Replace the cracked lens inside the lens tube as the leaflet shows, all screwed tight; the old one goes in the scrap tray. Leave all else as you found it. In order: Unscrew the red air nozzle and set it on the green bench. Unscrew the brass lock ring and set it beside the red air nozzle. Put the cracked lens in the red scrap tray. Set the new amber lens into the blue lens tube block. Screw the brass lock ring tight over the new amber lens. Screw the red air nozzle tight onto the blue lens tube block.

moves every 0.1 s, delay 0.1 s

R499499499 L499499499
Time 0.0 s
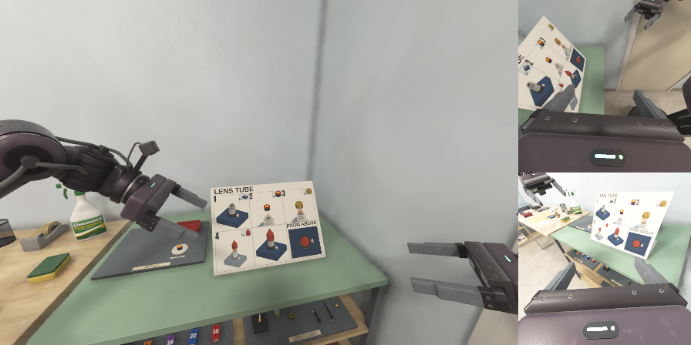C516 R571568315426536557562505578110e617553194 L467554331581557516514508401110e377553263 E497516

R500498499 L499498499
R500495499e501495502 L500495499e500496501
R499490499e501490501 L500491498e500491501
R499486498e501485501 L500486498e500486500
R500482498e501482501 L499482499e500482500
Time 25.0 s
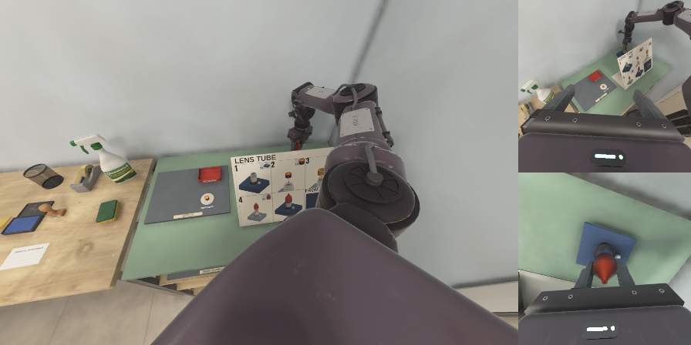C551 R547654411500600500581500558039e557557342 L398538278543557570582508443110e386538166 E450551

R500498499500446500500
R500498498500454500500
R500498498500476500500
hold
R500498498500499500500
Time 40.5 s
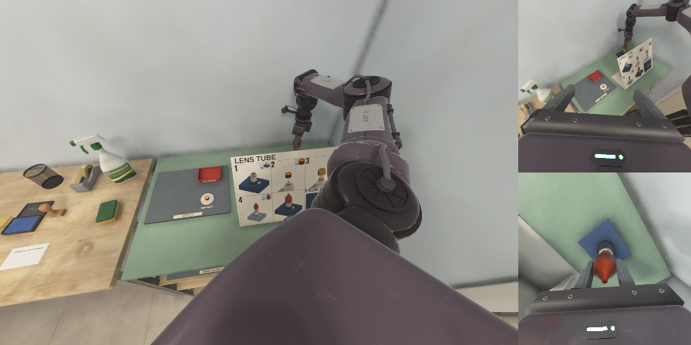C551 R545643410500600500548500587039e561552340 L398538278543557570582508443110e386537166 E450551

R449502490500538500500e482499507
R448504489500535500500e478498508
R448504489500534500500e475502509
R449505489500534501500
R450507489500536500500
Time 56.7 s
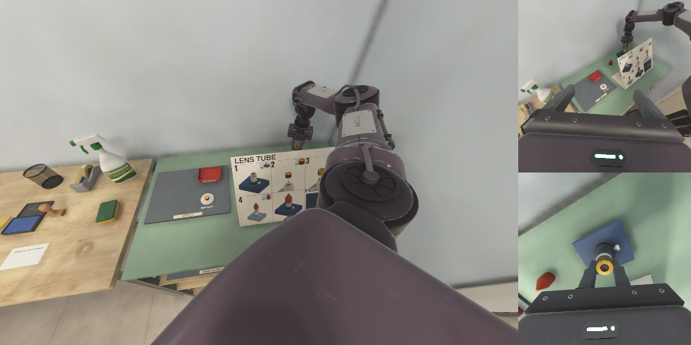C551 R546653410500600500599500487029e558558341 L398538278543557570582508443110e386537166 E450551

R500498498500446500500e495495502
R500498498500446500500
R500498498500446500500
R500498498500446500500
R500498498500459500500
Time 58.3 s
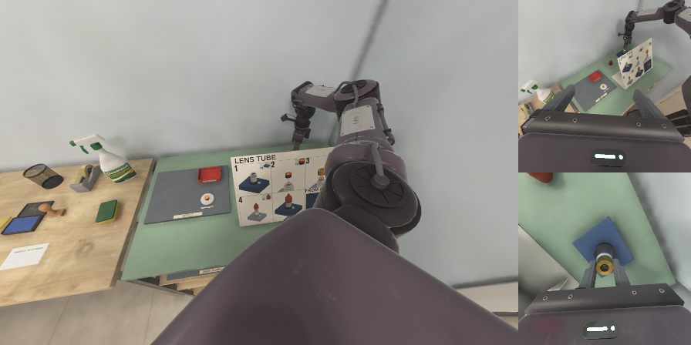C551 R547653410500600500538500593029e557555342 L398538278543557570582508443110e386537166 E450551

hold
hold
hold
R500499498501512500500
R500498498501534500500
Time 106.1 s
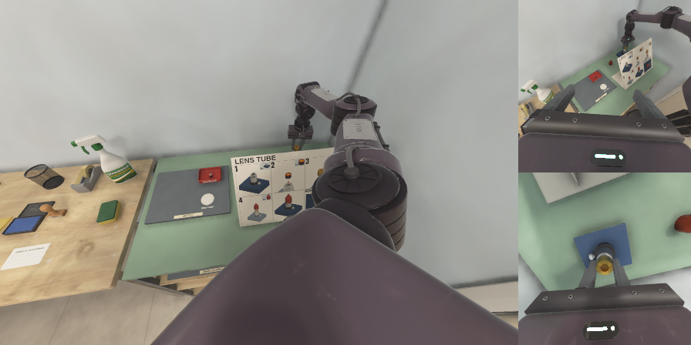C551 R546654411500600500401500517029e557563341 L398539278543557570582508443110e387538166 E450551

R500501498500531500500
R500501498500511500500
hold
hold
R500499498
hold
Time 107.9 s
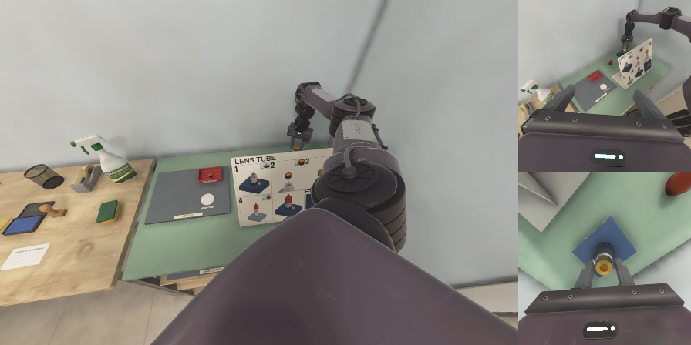C551 R546654411500600500409500541039e557564341 L398539278543557570582508443110e387538166 E450551

R501499498501447500500
R501498497500446500500
R500498498500446500500
R499499498500446500500
R499499498500446500500
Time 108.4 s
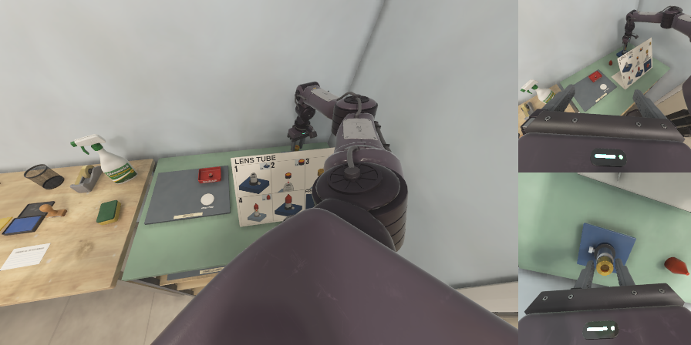C551 R546654411500600500417500444039e558563341 L398539278543557570582508443110e387538166 E450551

R500499498500447500500
R501499498500447500500
R500498498500446500500
R500498498501446500500
R500499497501446500500e499494502
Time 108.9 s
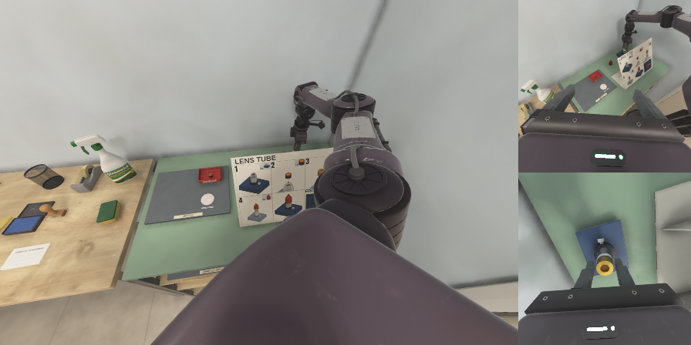C551 R546654411500600499506499400039e557562341 L398539278543557570582507443110e387538166 E450551

R501499498500446500500
R500498498500447500500
R500499498500447500500
R500498498500446500500
R500498498501446500500
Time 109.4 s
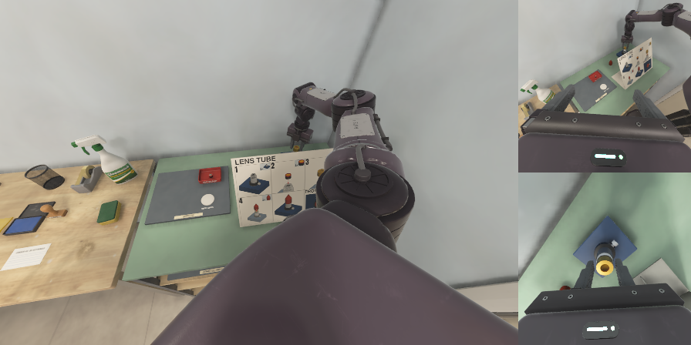C551 R546655411500600499589500454039e557560342 L398539278543557570582507443110e387538165 E450551

R501499498501447500500
R500499498500447500500
R499498498500446500500
R500498498500446500500
R501499498500446500500
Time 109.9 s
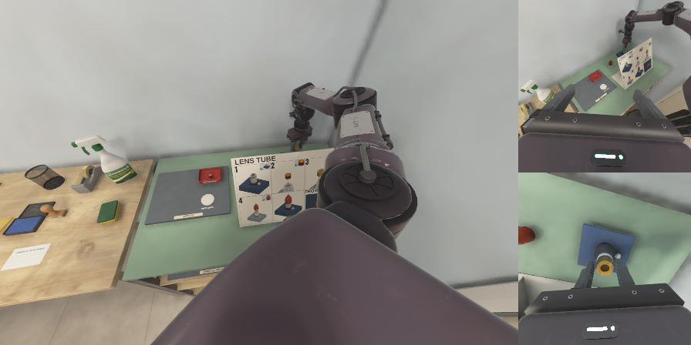C551 R546655411500600500585500553039e557558342 L398539278543557570582508443110e387538165 E450551

R500499499500448500500
R500499498500465500500
R500498498500487500500
hold
hold
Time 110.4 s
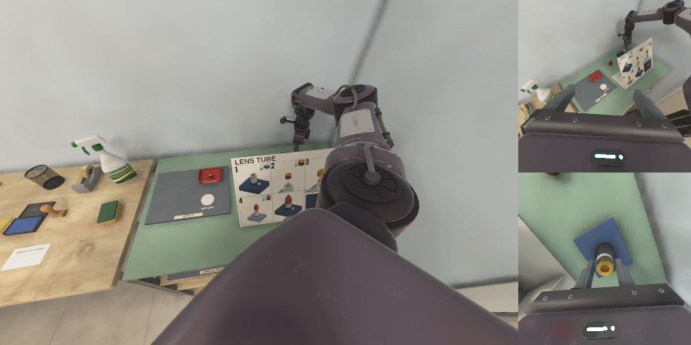C551 R546655411500600500527500596039e557557342 L398539278543557570582508443110e387538165 E450551

R500499498500500500461
hold
hold
hold
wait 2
R500499498500502500500
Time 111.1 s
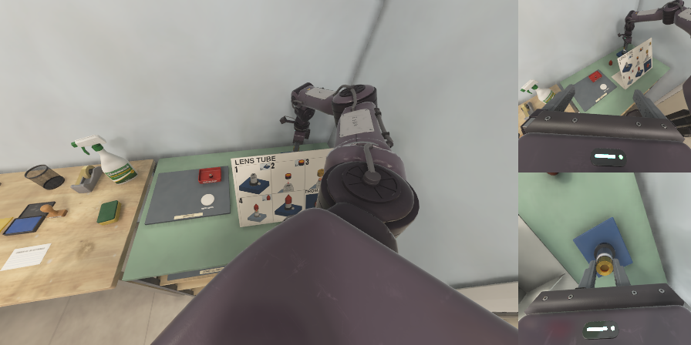C551 R546655411500600500527500596030e557557342 L398539278543557570582507443110e387538165 E450551

R500499498500519500500
R500499498500540500500
R500499498500551500500e499501501
R500499498501553500500 Le499502504
R500498498501554500500
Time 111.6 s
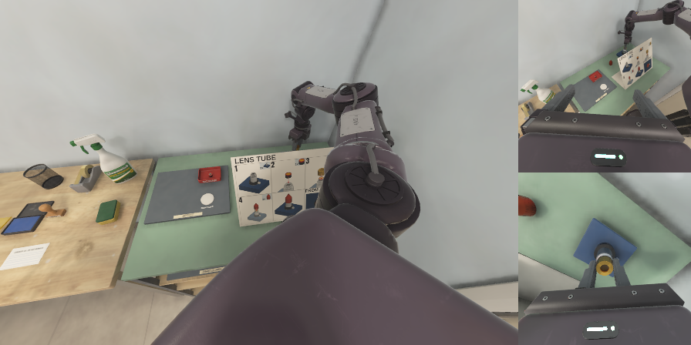C551 R546653411500600500578500563030e557556342 L398538278543557570582507443110e387537166 E450551

R500499498500554500500
R500499498500554500500
R500498498500554500500
R500498498500553500500
R500498498500554500500
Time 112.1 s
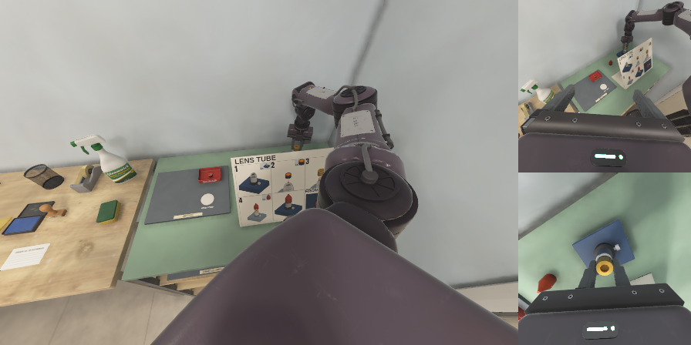C551 R546654411500600500594500465030e557558342 L398539278543557570582507443110e386538166 E450551

R500498498500554500500
R500498498500553500500
R499498498500554500500
R499498498500554500500
R499498498500554500500
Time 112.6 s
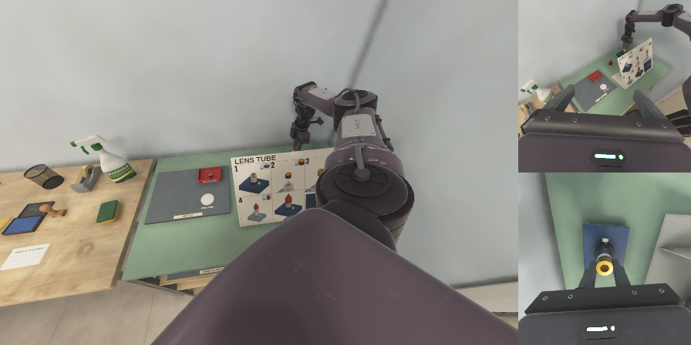C551 R546654411500600500517500401030e557560341 L398538278543557570582508443110e386538166 E450551

R499498498500553500500
R500498498500553500500
R500498498500554500500
R500498498500554500500
R499498498500554500500
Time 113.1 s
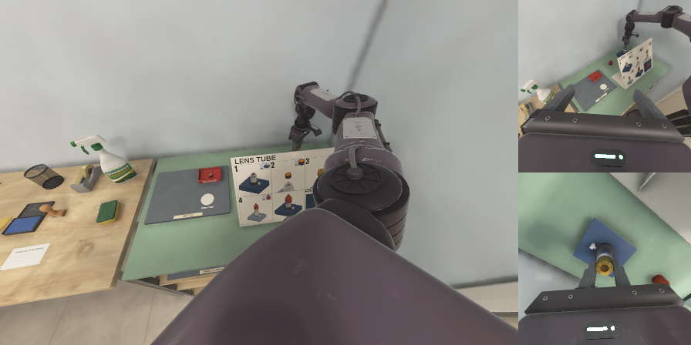C551 R546654411500600500424500435030e558562341 L398539278543557570582508443110e386538166 E450551

R499498498500554500500
R500498498500553500500
R500498498500553500500
R500498498500552500500
R500498498500535500500
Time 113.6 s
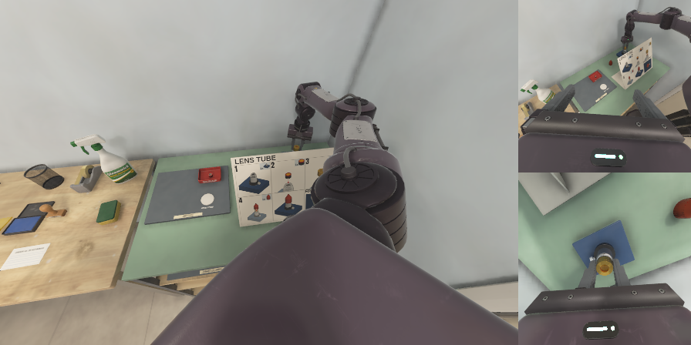C551 R546654410500600500405500532030e557565341 L398539278543557570582508443110e386538166 E450551

R500498498500514500500
hold
hold
R500498498500499500510
hold
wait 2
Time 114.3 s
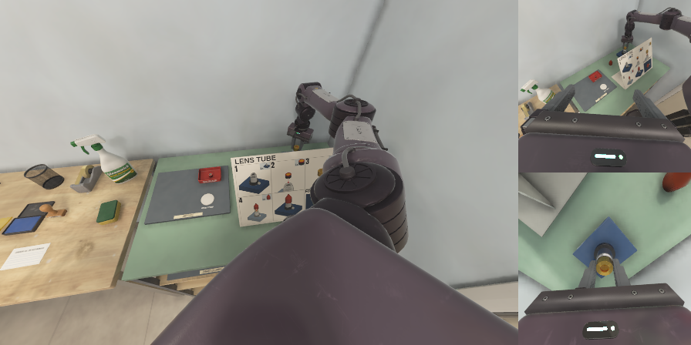C551 R546654411500600500415500552030e557565341 L398539278543557570582508443110e386538166 E450551

hold
hold
R500499498500491500500
R500499498500470500500
R500498497500453500500
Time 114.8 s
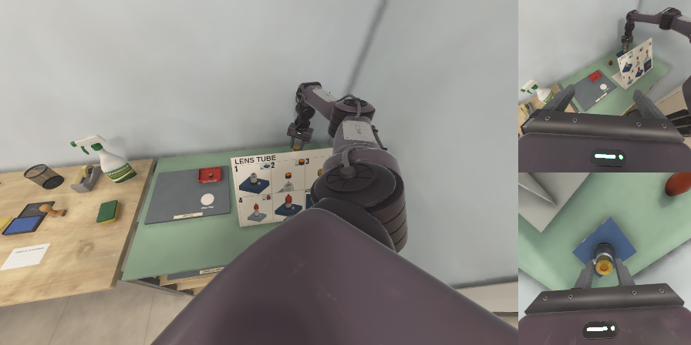C551 R546654411500600500409500541040e557565341 L398539278543557570582507443110e387538166 E450551

R500498497501447500500
R500499498501447500500e499493502
R501499498500447500500
R501498498500446500500
R500499498500446500500
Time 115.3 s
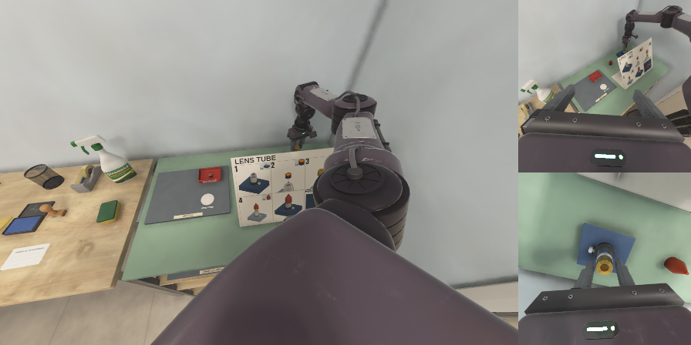C551 R546654411500600500417500445040e557562341 L398539278543557570582508443110e386538166 E450551

R500499498500446500500
R500498498501447500500
R500498498501447500500
R500499498500446500500
R500499498500446500500
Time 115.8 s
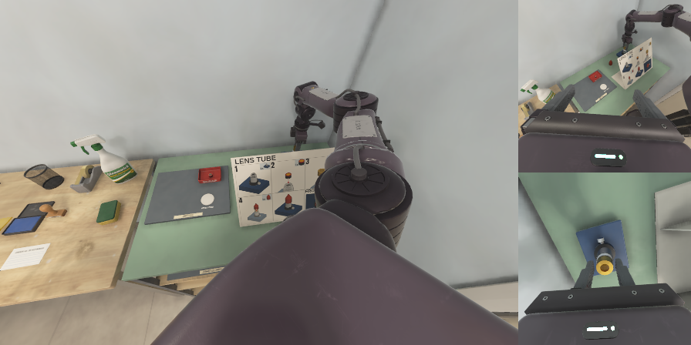C551 R546654411500600500506500400040e558561341 L398539278543557570582508443110e386538166 E450551

R500499498500446500500
R500499498500447500500
R500498498501447500500
R500498498501446500500
R500499498500446500500
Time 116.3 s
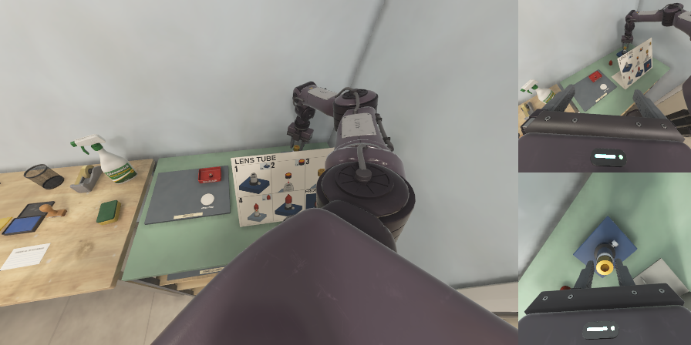C551 R547654410500600500589500454040e558560341 L398539278543557570582507443110e387538166 E450551

R500499498500446500500
R500499498500447500500
R500498498500447500500
R500498499500446500500e495494501
R501499498500446500500
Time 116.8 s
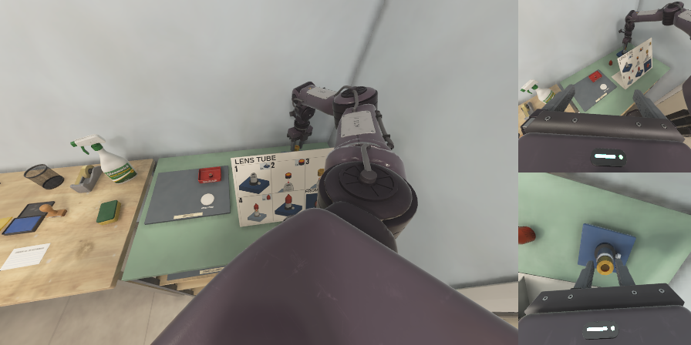C551 R546654411500600500585500553040e557558342 L398539278543557570582507443110e387538166 E450551

R500498498500447501500
R500499498500455500500
R500499498500476500500
hold
hold
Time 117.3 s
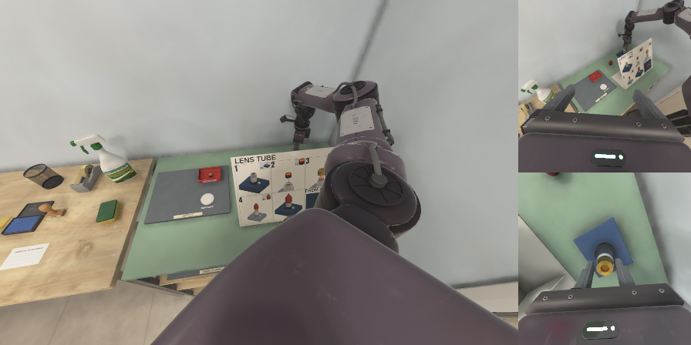C551 R546654410500600499527501596040e557555342 L398538278543557570582508443110e387537166 E450551

R500498498501500500461
hold
hold
hold
R500499498
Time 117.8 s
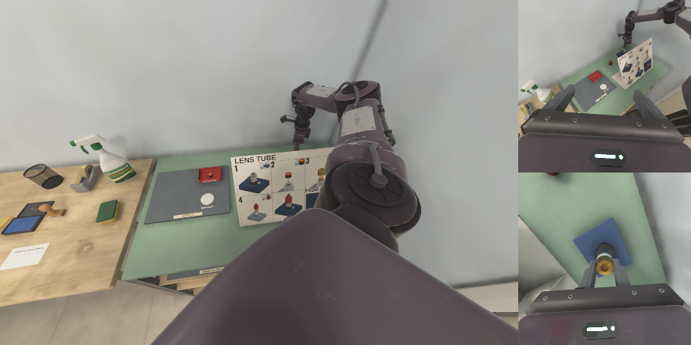C551 R546653411500600500527500596030e558555342 L398538278543557570582508443110e386537166 E450551

hold
R500499498500502500500
R500499498500519500500
R500499498500540500500
R500499498500551500500
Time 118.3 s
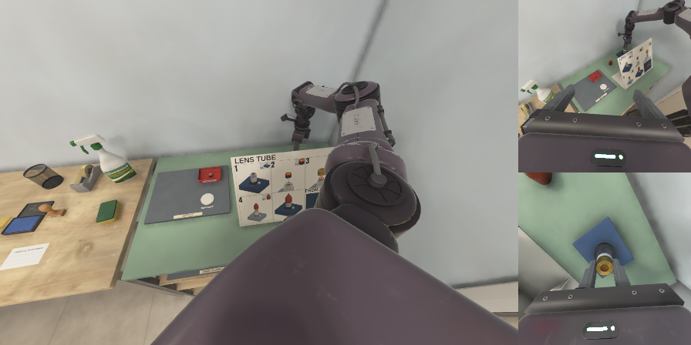C551 R546653411500600500547500588029e558556342 L398538278543557570582508443110e386537166 E450551

R500499498500554500500
R500499498500553500500
R500499498500553500500
R500499498500554500500
R500499498500554500500
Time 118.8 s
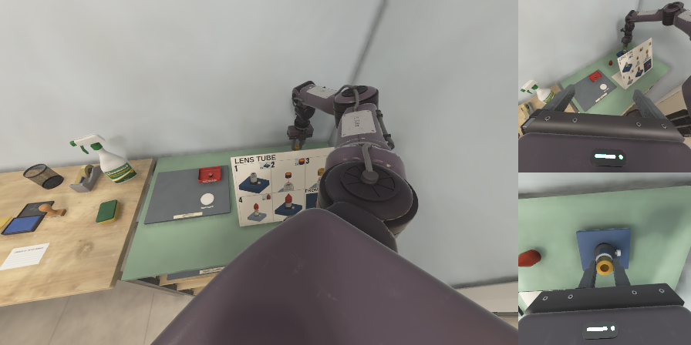C551 R546653411500600500600500505029e557558342 L398538278543557570582508443110e386537166 E450551

R500499498500554500500
R500499498500554500500
R500499498500553500500
R500499498500553500500e495501500
R499499498500554500500
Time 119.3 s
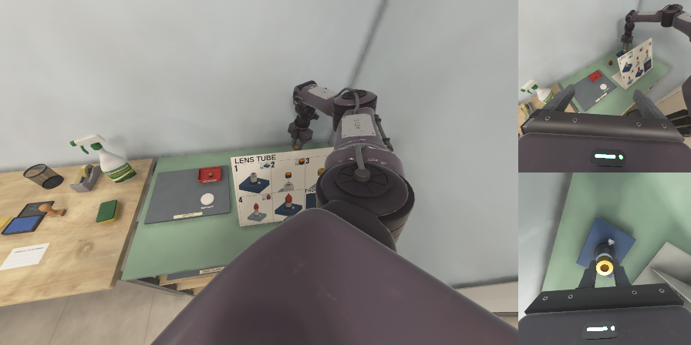C551 R547654411500600500555500417029e557560342 L398538278543557570582508443110e386538166 E450551

R499499498500554500500
R499499498500554500500
R500499498500553500500
R500499498500553500500
R500499498500554500500
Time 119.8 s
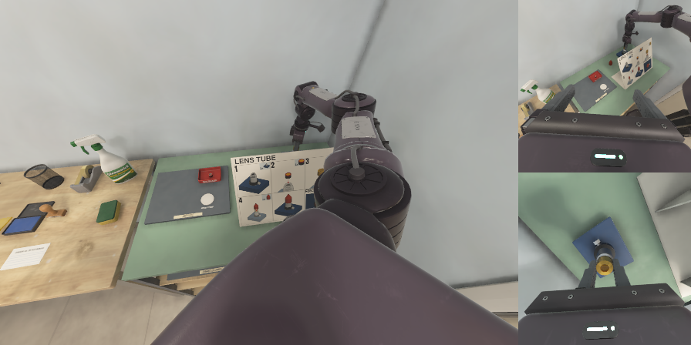C551 R546654411500600500457500410029e557562341 L398539278543557570582507443110e386538166 E450551

R500499498500554500500
R499499498500554500500
R499499498500554500500
R500499498500553500500
R500499498500554500500
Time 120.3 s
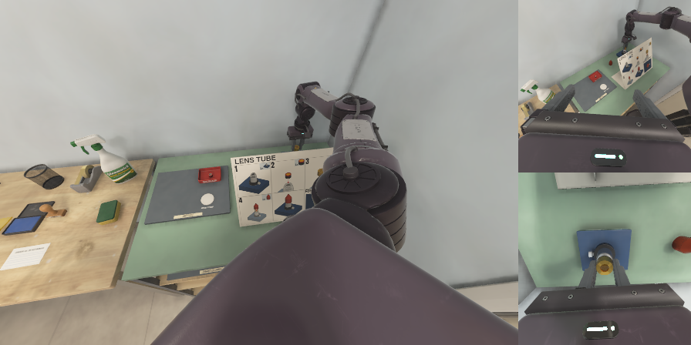C551 R546654411500600499400500492029e557564341 L398538278543557570582508443110e386538166 E450551

R500499498501552500500
R500499498501535500500
R500499498500513500500
hold
R500499498500500500500
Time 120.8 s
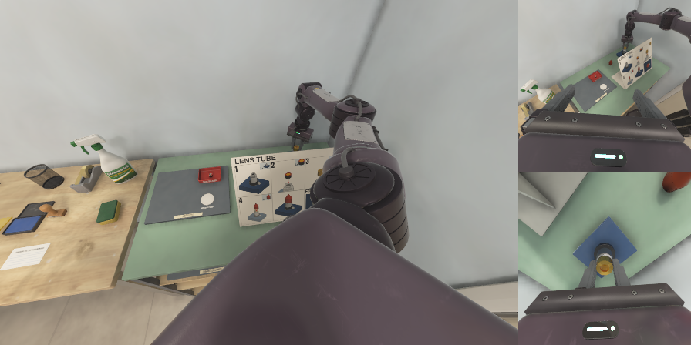C551 R546654411500600500415500552029e557565341 L398538278543557570582508443110e386538166 E450551

R500499498500500500510
hold
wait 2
R500499498
hold
R500499497500498500500
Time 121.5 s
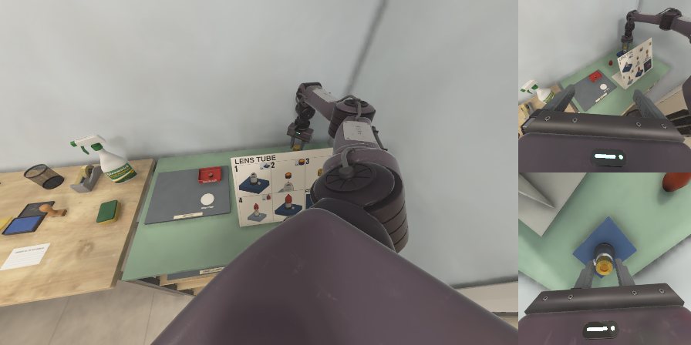C551 R546654411500600500415500552039e557566341 L398539278543557570582507443110e386538166 E450551

R500499497500481500500e496496502
R501499498500460500500
R500498499501449500500
R500499498500447500500
R500498497500447500500
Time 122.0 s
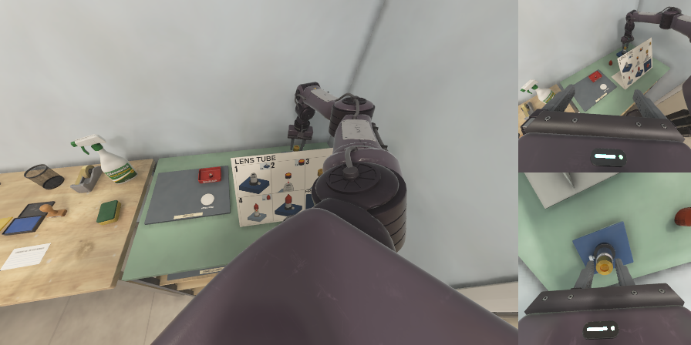C551 R546655411500600500400500503039e557564341 L398539278543557570582507443110e387538166 E450551

R500498498500446500500
R501499498500446500500
R500499498500447500500
R500499498501447500500
R500498498501446500500
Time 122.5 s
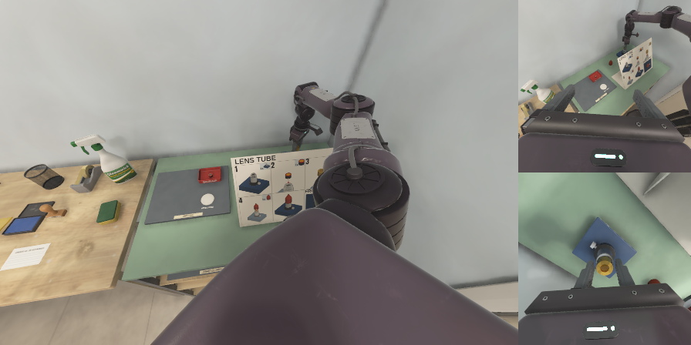C551 R546655411500600499446500416039e557563341 L398539278543557570582507443110e386538166 E450551

R501498497500446500500
R500499498500447500500
R500499499500446500500
R499499499500446500500
R500499498500447500500
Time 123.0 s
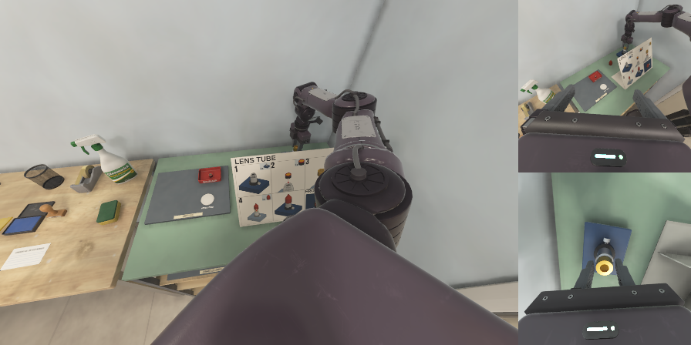C551 R546655411500600500546500411039e557561341 L398539278543557570582508443110e386538166 E450551

R500498497500447500500e498494501
R501498498500446500500
R500498498500446500500
R500499498500447500500
R500499499501447501500
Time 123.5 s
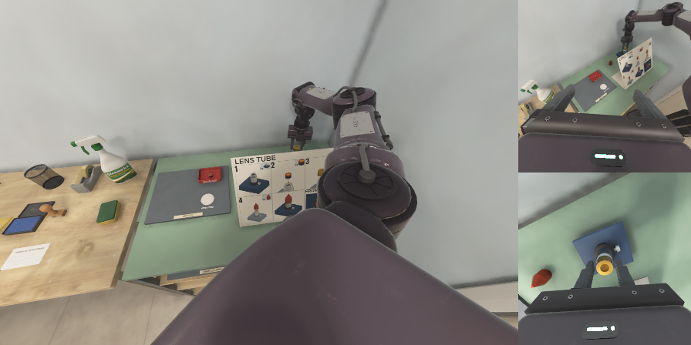C551 R546654410501600500600499494039e557559342 L398539278543557570582508443110e387538166 E450551

R500499498500446501500
R500499498500446500500
R500498498501447500500
R500498498500448500500
R501499498500465500500
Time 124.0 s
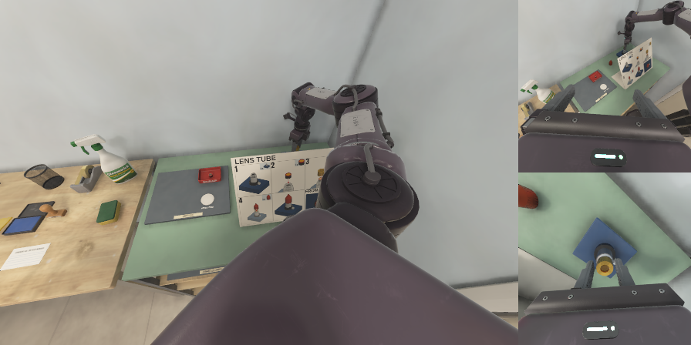C551 R546655411500600500556500583039e558557341 L398539278543557570582507443110e387538166 E450551

R500499498500487500500
hold
R500498498500500500500
hold
R500499498500500500461
hold
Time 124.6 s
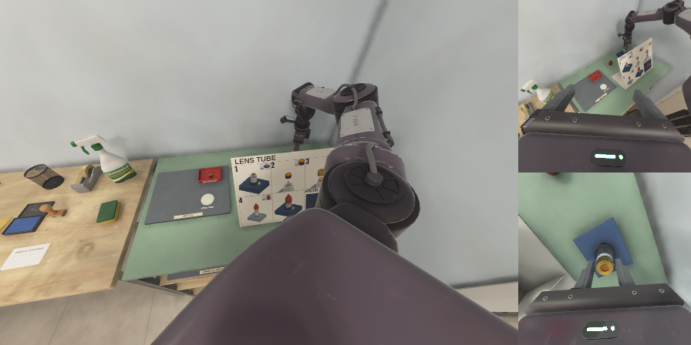C551 R546655411500600500527500596039e557557342 L398539278543557570582508443110e386538166 E450551

hold
hold
hold
hold
R500498498500502500500
R500498498501519500500
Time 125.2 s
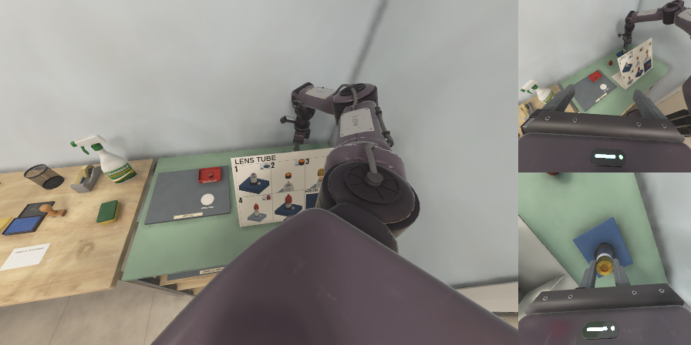C551 R546655411500600500527500596029e557557342 L398539278543557570582507443110e386538166 E450551

R500498498501540500500
R500498498500551500500
R500498498500554500500
R500498498500554500500
R500498498500553500500e495501502
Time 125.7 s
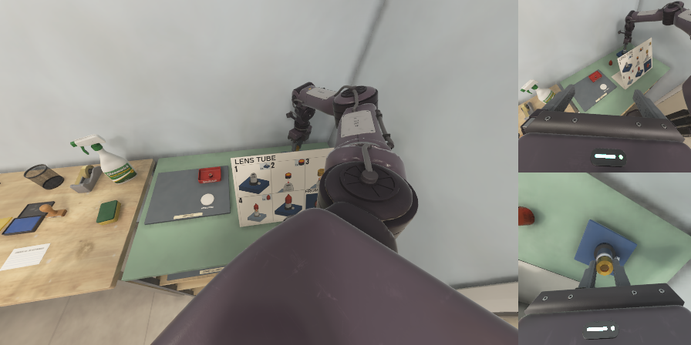C551 R546655410500600500584500554029e557558341 L398539278543557570582508443110e386538166 E450551

R500498498500553500500
R500498498500554500500
R500498498500554500500
R500498498500554500500
R500498498500554500500
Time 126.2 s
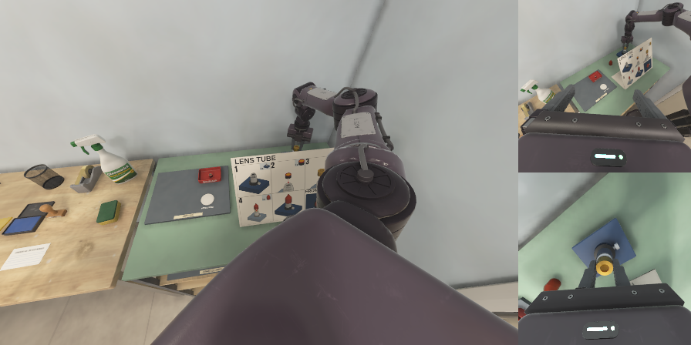C551 R546655411500600500589500455029e557560341 L398539278543557570582508443110e386538166 E450551

R500498498500554500500
R500498498500553500500
R500498498500553500500
R500498498500554500500
R500498498500554500500
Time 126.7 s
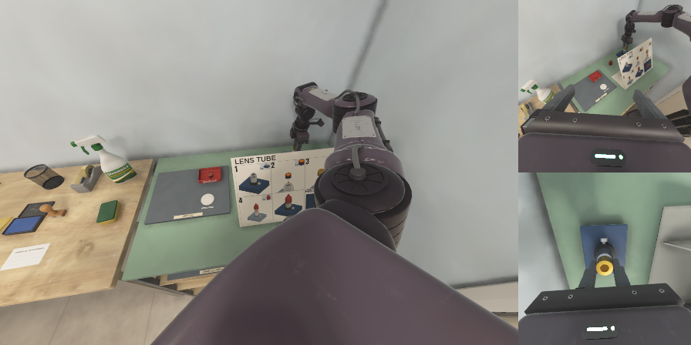C551 R546655411500600500507500400029e558562341 L398539278543557570582507443110e386538166 E450551

R500498498500554500500
R500498498500554500500
R500498498500554500500
R500498498500554500500e495501502
R500498498500553500500
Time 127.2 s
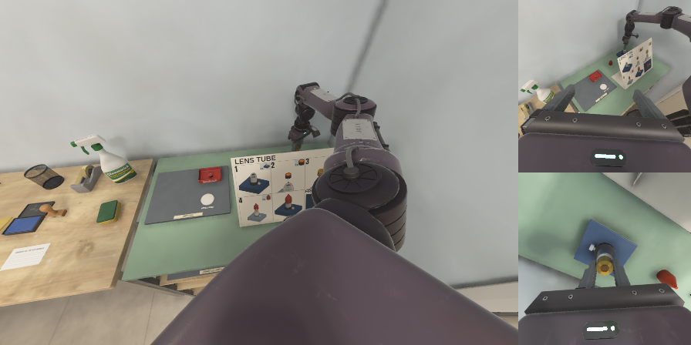C551 R546655411500600500417500444029e557564341 L398539278543557570582508443110e386538166 E450551

R500498498500553500500
R500498498500554500500
R500498498500554500500
R500498497500536500500
R499498497500514501500
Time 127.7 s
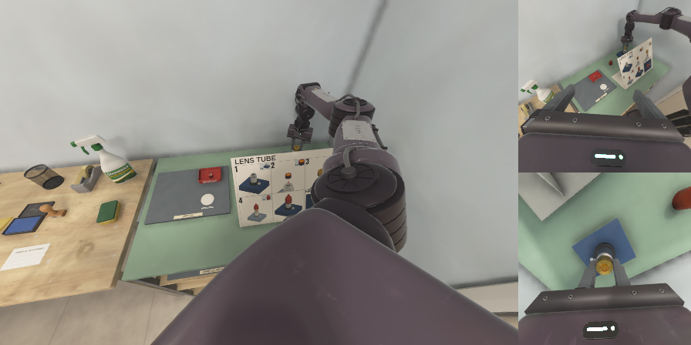C551 R547655411500600500409500541030e557565341 L398539278543557570582507443110e386538166 E450551

hold
hold
hold
R500498498501500500529
hold
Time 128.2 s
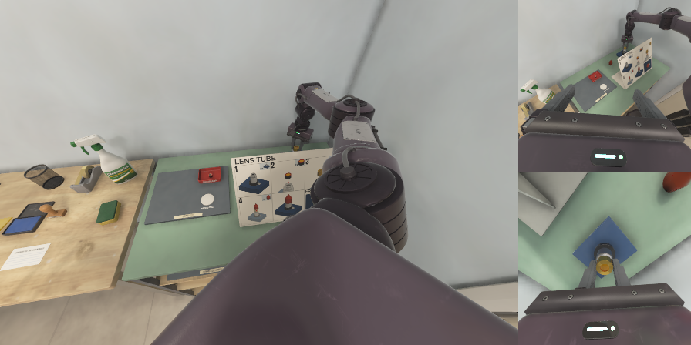C551 R546655411500600500414500552030e557565341 L398539278543557570582508443110e386538166 E450551

hold
hold
hold
hold
hold
R500490497500496500500
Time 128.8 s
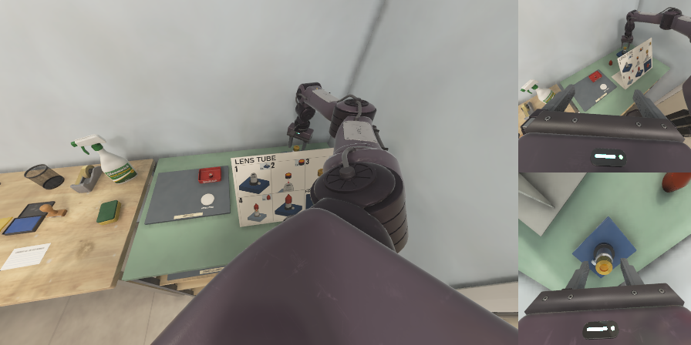C551 R546655411500600500414500552059e558565341 L398539278543557570582507443110e387538166 E450551

R499479497500490500500
R491474496500476500500
R479477494500460500500
R468485492500452500500
R458494490500449500500
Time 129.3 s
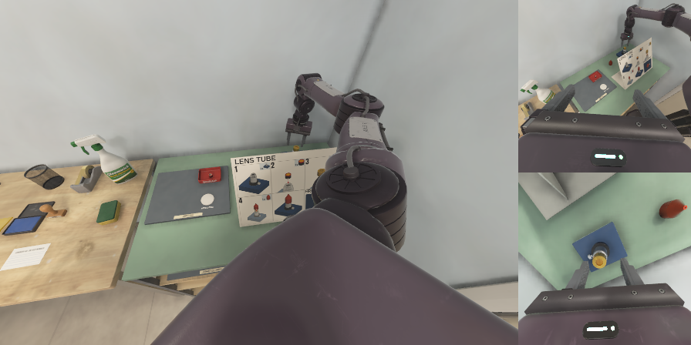C551 R542645410500600500401500517059e560561340 L398539278543557570582508443110e386538166 E450551

R453498490500449500500
R452499490500449500500e480501506
R453499489500449500500e477499508
R453499489500449500500e474498508
R454501489500449500500e472497507
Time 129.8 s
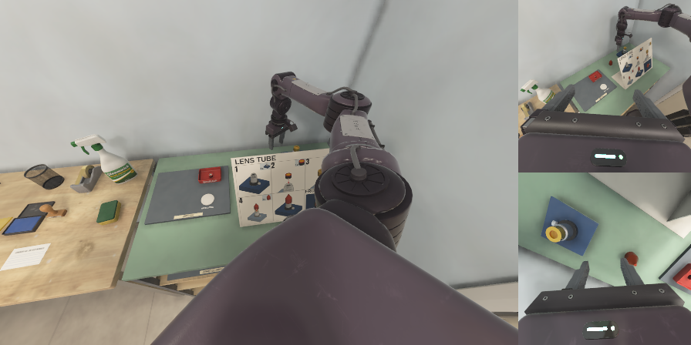C551 R517644405500600499432500427059e552561343 L398539278543557570582507443110e387538166 E450551

R456504490501449500500
R464516492500452500500
R476531494500457500500e471507503
R487532497500468501500e478506501
R497524498501481501500
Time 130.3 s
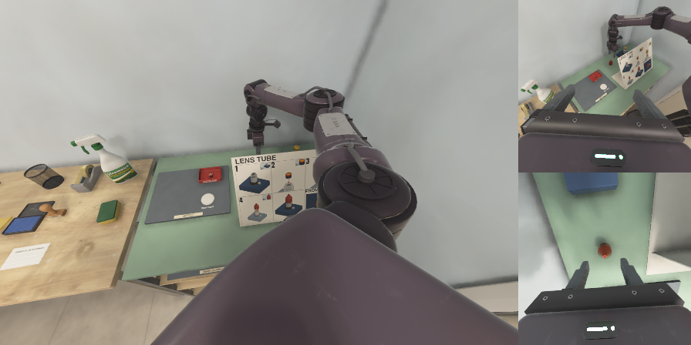C551 R496652402501600499519499402059e539562346 L398539278543557570582507443110e387538166 E450551

R501514498501491500500
R502505498
hold
hold
R500499499500500500500
